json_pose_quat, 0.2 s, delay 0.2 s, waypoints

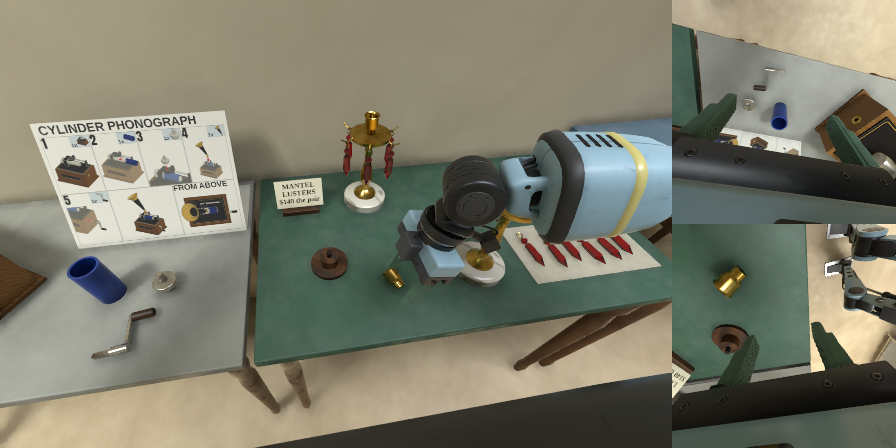R 417 -164 144, -2 28 -96, -100 -5 0, 65. L 399 421 328, 0 0 -100, 0 100 0, 110. Base. Camera 176 -11 585, 66 -10 -75, -15 -99 0
{"right": {"position": [0.417, -0.164, 0.144], "rotation": [0.099, -0.718, 0.681, 0.105], "gripper": 0.065}, "left": {"position": [0.399, 0.421, 0.328], "rotation": [0.000, -0.001, 1.000, 0.000], "gripper": 0.110}, "base": [0.000, 0.000, 0.000]}

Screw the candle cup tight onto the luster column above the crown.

{"right": {"position": [0.428, -0.165, 0.134], "rotation": [0.098, -0.806, 0.568, 0.134]}, "left": {"position": [0.399, 0.420, 0.328]}}
